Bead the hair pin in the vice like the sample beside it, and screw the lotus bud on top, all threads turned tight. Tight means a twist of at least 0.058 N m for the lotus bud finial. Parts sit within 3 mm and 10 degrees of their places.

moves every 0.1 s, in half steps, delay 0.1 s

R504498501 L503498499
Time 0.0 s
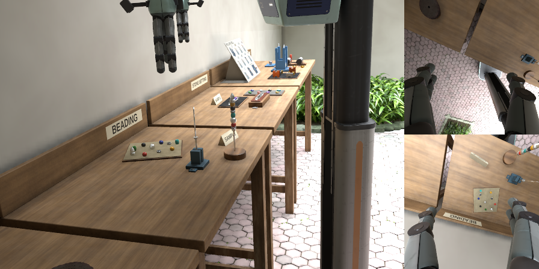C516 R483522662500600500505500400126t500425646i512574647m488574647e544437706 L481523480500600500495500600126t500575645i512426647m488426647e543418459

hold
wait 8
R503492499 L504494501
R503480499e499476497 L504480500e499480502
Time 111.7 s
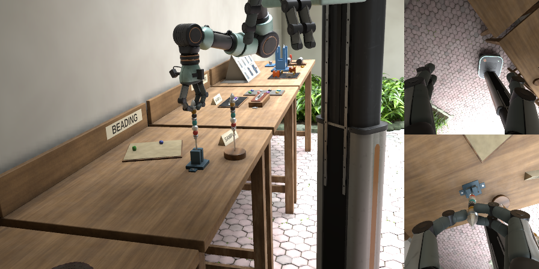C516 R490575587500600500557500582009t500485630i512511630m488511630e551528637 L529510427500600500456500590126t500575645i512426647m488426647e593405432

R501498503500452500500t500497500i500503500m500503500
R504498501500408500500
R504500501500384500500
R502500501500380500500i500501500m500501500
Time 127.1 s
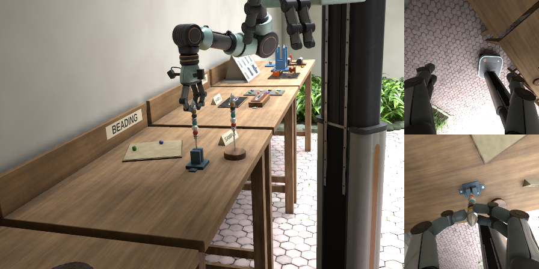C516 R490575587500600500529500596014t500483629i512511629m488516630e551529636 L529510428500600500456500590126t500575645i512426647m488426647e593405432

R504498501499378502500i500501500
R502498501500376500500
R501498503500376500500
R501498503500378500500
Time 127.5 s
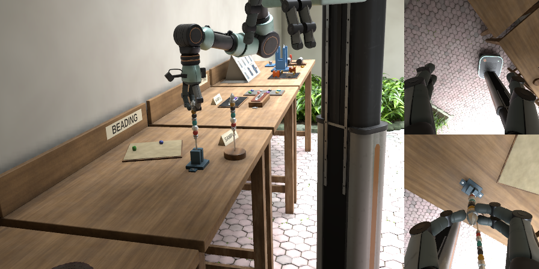C516 R490575587500600500445500584015t500483629i512513630m488516630e551529636 L529510427500600500456500590126t500575645i512426647m488426647e593405432

R501498503500378500500
R502500501500380500500
R502500501500384500500i500499500
R503500503499426502500i500501500
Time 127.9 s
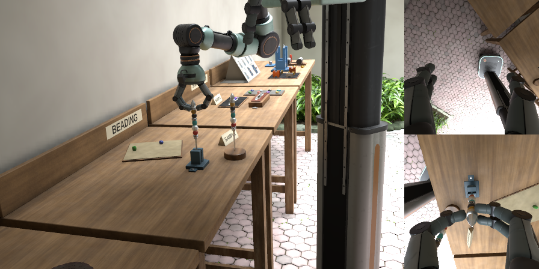C516 R490575587500600500401500515015t500483629i512513630m488516630e552529636 L529510427500600500456500590126t500575645i512426647m488426647e593405432

R501498503500468500500i500502500
R501498503
R501498503500500500500i500502500
Ri500501501
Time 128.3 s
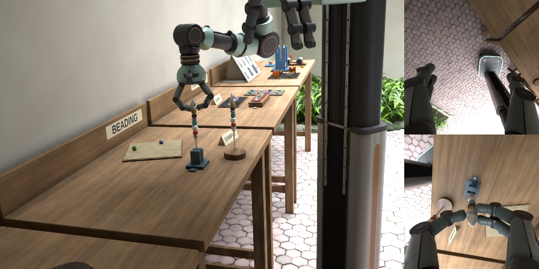C516 R490575588500600500400500501015t500483629i512514630m488516630e551529636 L529510427500600500456500590126t500575645i512426647m488426647e593405432

R502498501t500501501i500501501
hold
hold
Rt500504500i500496500m500496500
Rt500505500i500495500
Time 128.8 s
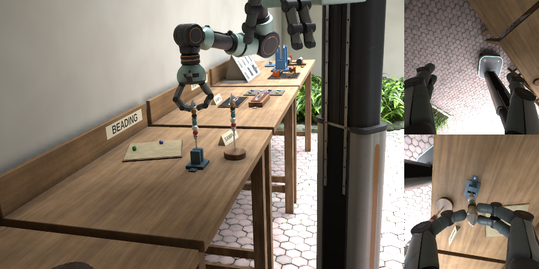C516 R490575588500600500400500501015t500483630i512515631m488516630e552529636 L529510427500600500456500590126t500575645i512426647m488426647e593405432

Rt500500499i500495500m500496501
Rt500499499i500495500m500495500
Rt500503498i500498499m500498499
R501500503t500509495i500495496m500495496
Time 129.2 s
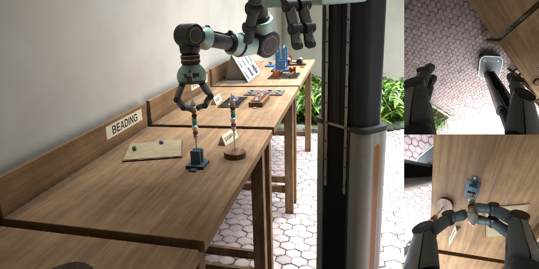C516 R490575588500600500400500501011t500484630i512511631m488512631e552529636 L529510427500600500456500590126t500575645i512426647m488426647e593405432

Rt500514492i500492494m500492494
Rt500514491i500491494m500491494
R501498503500508500500t500514492i500490495m500491495
R499498502500546500500t500513493
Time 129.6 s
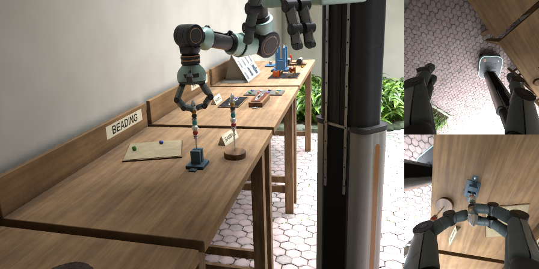C516 R490575588500600500400500501007t500487628i512510630m488511629e552529636 L529510427500600500456500590126t500575645i512426647m488426647e593405432

R499498502500584500500
R499498502500606500500
R499498502500610500500
R500498504500608500500i500494496m500489494
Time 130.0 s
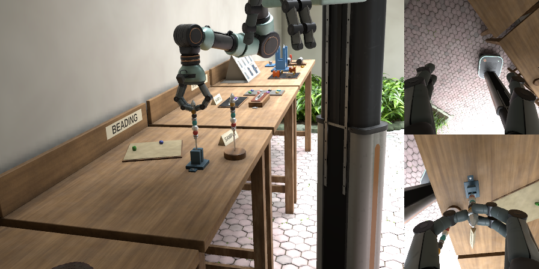C516 R490575587500600500412500548005t500487629i512507629m488512630e552529636 L529510427500600500456500590126t500575645i512426647m488426647e593405432

R500498504499604502500
R502498505499598502500
R502498505498594499500
R502500505498588499500
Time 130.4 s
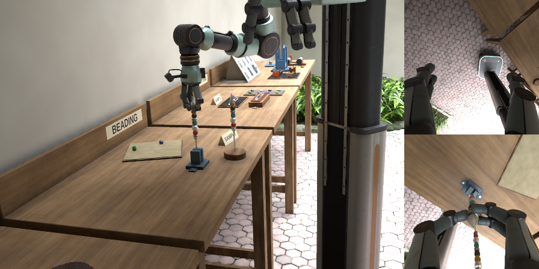C516 R489575587499600500475500597005t500487629i512507629m488512630e552529636 L529510427500600500456500590126t500575645i512426647m488426647e593405432

R505500504500580500500
R505498504500570500500
R505498504500562500500i500497498m500487494
R507500505500554500500
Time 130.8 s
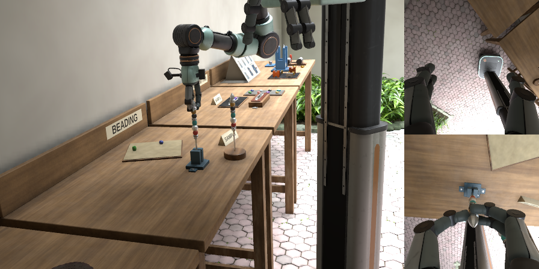C516 R489575587500600500528500596004t500488629i512504628m488514630e551529636 L528510427500600500456500590126t500575645i512426647m488426647e593405432

R508500503500548500500
R508500503498536499500i500501500m500486493
R508500503498526499500
R508498503500514500500
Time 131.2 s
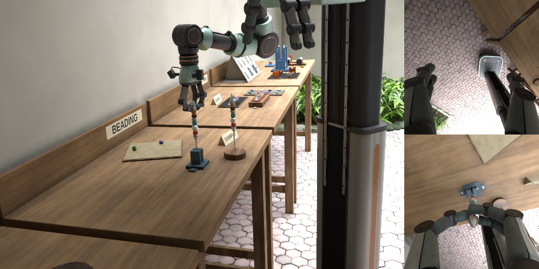C516 R489575587500600500553500585003t500488629i512503628m488514630e551529636 L528510427500600500456500590126t500575645i512426647m488426647e593405432

hold
R508500501
hold
hold
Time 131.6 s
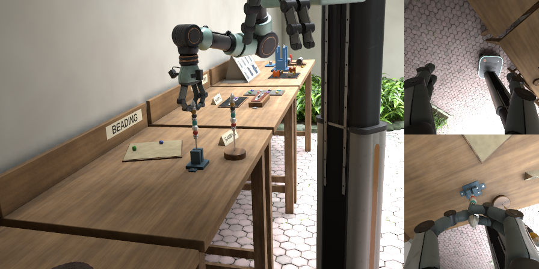C516 R489575587500600500558500581003t500488629i512503628m488514630e551529636 L528510427500600500456500590126t500575645i512426647m488426647e593405432

Rt500509494m500488494
R508500501500500500500t500503498i500501500m500496498
Rt500499500m500501500
R508498501500492500500t500498500i500503500m500502500
R510498502500456500500t500497500i500504500m500503500
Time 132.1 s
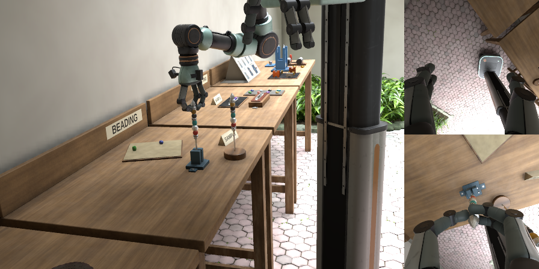C516 R489575587500600500558500582005t500487629i512503628m488515630e551529636 L528510427500600500456500590126t500575645i512426647m488426647e593405432

R510498502500416500500t500497500i500505500m500503500
R508498501500396500500t500497500i500505501
R508498501500392500500i500504501m500499500
R508500501500390500500i500503500m500497500
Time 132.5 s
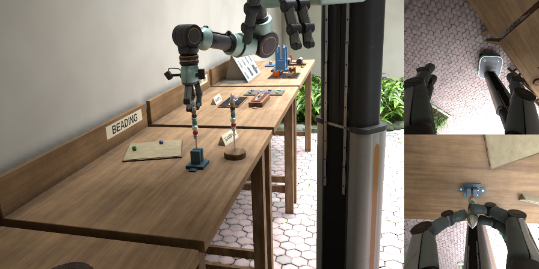C516 R489575587500600500504500600012t500483629i512507628m488518630e551529636 L528510427500600500456500590126t500575645i512426647m488426647e593405432

R506500502500388500500i500502500
R504500501500390500500t500501500
R504500501500398500500
R504498501500436500500i500498500
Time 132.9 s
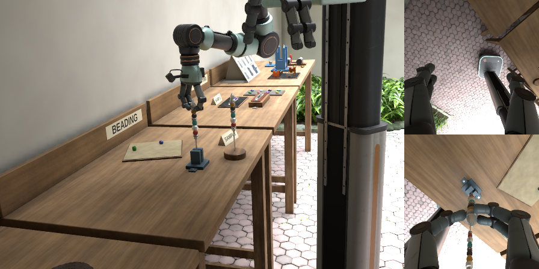C516 R490575588500600500439500579013t500483629i512511628m488515630e551529636 L529510427500600500456500590126t500575645i512426647m488426647e593405432

R504498501500474500500
Ri500497499
hold
Ri500501501m500497500
Rm500496500
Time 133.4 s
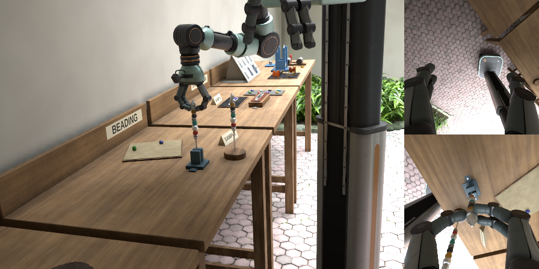C516 R490575587500600500419500559012t500483629i512511629m488515630e552529636 L529510427500600500456500590126t500575645i512426647m488426647e593405432

Ri500502501
Ri500501501m500496501
Rt500503499i500499500m500499500
Rt500506497i500496498m500497498
R501500503500506500500t500508496i500494497m500495496
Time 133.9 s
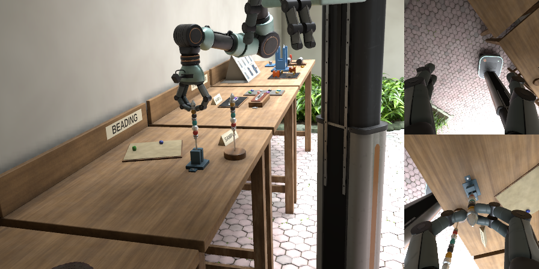C516 R490575588500600500419500559011t500484629i512512630m488512631e552529636 L529510427500600500456500590126t500575645i512426647m488426647e593405432

R501500503500536500500t500509495i500493496m500494496
R499498502500568500500i500493497
R499498502499586502500t500509496m500494498
R499498502499590502500
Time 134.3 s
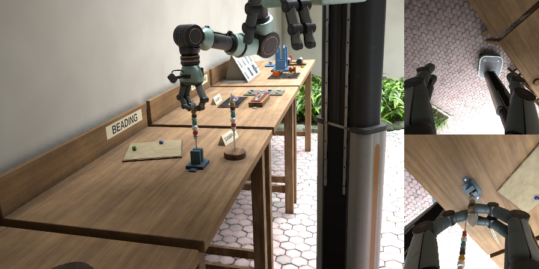C516 R490576587500600500448500585007t500486628i512510629m488510629e552529636 L529510427500600500456500590126t500575645i512426647m488426647e593405432

R501498503500586500500t500510495i500493497m500493497
R501498503498582499500t500511494i500492496m500492496
R503498503498578499500t500512492i500492495m500490494
R503498503500572500500i500492496
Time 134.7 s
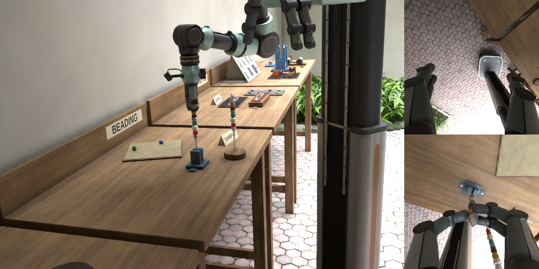C516 R490575587500600500498500600006t500487629i512509629m488511630e551529636 L528510427500600500456500590126t500575645i512426647m488426647e593405432

R503498503500564500500t500513492i500491496m500488494
R503498503500556500500i500492496
R506498502500548500500
R506498502500540500500
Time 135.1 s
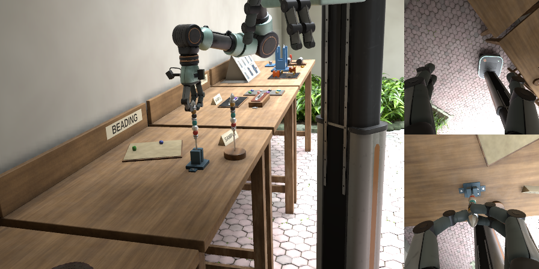C516 R489575587500600500544500590005t500487629i512506629m488512630e551529637 L528510427500600500456500590126t500575645i512426647m488426647e593405432

R506498502500532500500
R506498502500522500500
Ri500496497
R506498500499504502500
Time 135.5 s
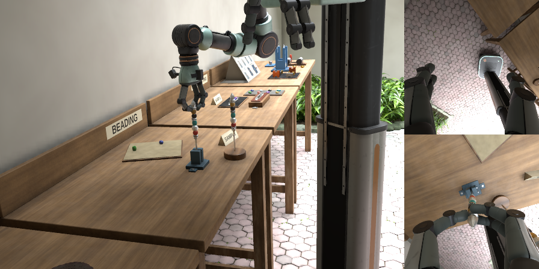C516 R489575588501600500558500581005t500487629i512505629m488512631e551529637 L528510427500600500456500590126t500575645i512426647m488426647e593405432

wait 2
Rt500510494i500497498m500489495
Rt500504498i500499499m500496498
Rt500499500i500501500m500501500
Rt500498500i500502500m500502500
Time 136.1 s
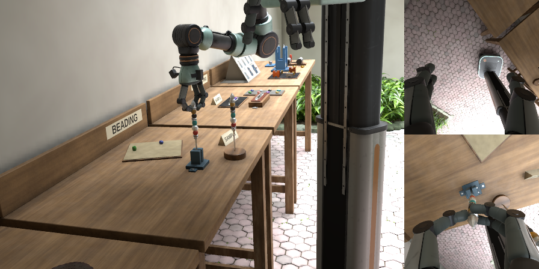C516 R489575588500600500559500581006t500486629i512506629m488513631e551528637 L528510428500600500456500590126t500575645i512426647m488426647e593405432

Rt500497500i500504500m500503500
Rt500496500i500505500m500504500
Rt500488500i500516500m500512499
Rt500487501i500517501m500510500
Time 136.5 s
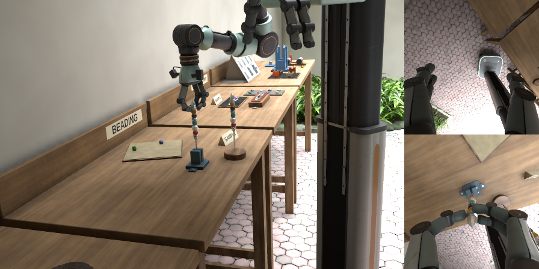C516 R489575588500600500559500581013t500482629i512509629m488516631e551528637 L528510428500600500456500590126t500575645i512426647m488426647e593405432

Rt500492501i500520500
Rt500498501i500509501
Rt500501500i500502501m500501500
hold
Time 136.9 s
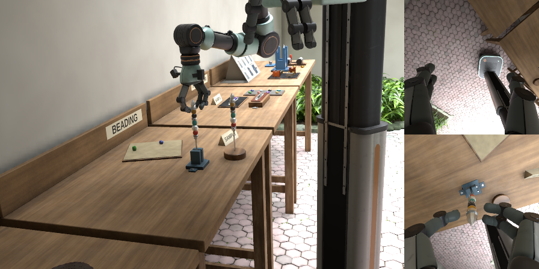C516 R490575587500600500559500581037t500473630i512527630m488525631e552529637 L529510427500600500456500590126t500575645i512426647m488426647e593405432

R501498503
R501486503
R501470503500498500500
R494452504500492500500
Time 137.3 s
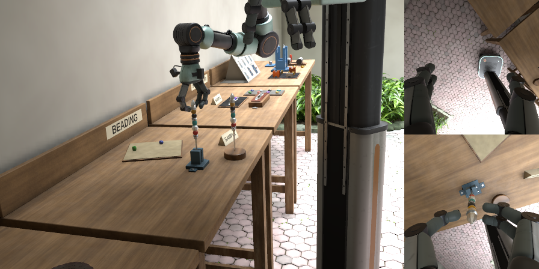C516 R490574588500600500558500581035t500473630i512525631m488525631e551528637 L529510427500600500456500590126t500575645i512426647m488426647e593405432

R482446508500486500500
R458452515500474500500
R439468522500466500500
R426482526500462500500
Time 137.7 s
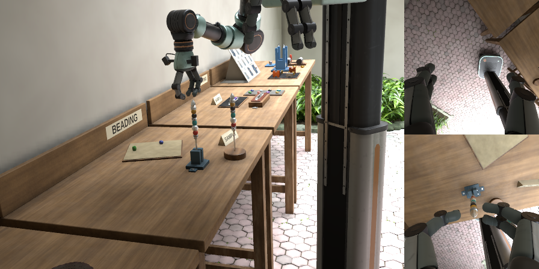C516 R484564589500600500547500589035t500473630i512525631m488525631e539525645 L529510427500600500456500590126t500575645i512426647m488426647e593405432

R427490524500464500500
R441494521500472500500
R463496514500484500500
R482498508500492500500
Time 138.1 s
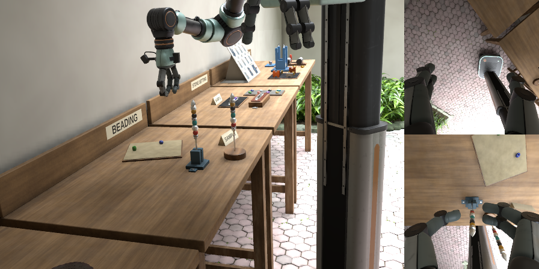C516 R469562594500600500525500597035t500473630i512525631m488525631e522516652 L528510428500600500456500590126t500575645i512426647m488426647e593405432

hold
hold
hold
hold
hold
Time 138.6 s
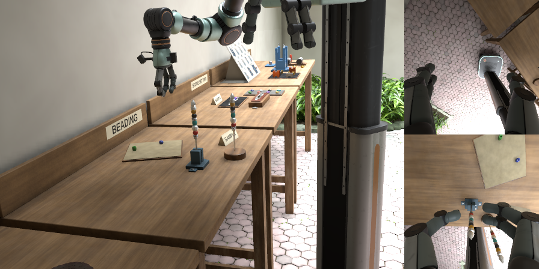C516 R468562594500600500524500597035t500473630i512525631m488525631e521516652 L529510427500600500456500590126t500575645i512426647m488426647e593405432

hold
R503498499
hold
hold
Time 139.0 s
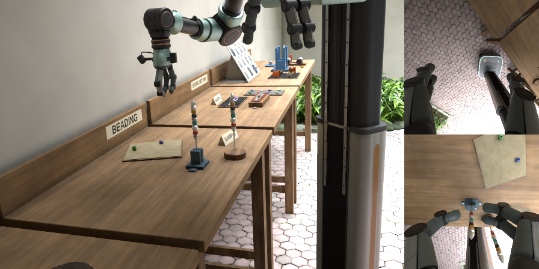C516 R468562594500600500524500597035t500473630i512525631m488525631e521517652 L529510427500600500456500590126t500575645i512426647m488426647e593405432

hold
hold
hold
hold
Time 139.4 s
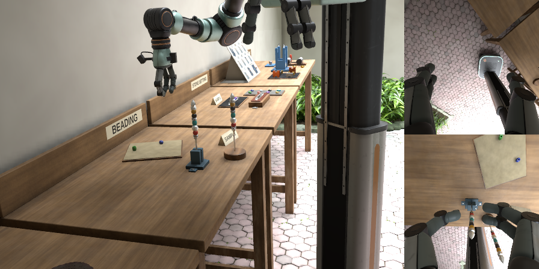C516 R468562594500600500524500597035t500473630i512525631m488525631e521517652 L529510427500600500456500590126t500575645i512426647m488426647e593405432

hold
hold
hold
hold
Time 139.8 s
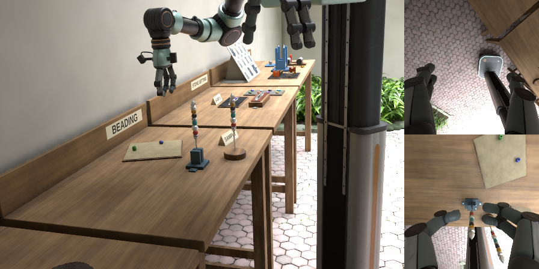C516 R468562594500600500524500597035t500473630i512525631m488525631e521517652 L529510427500600500456500590126t500575645i512426647m488426647e593405432

done
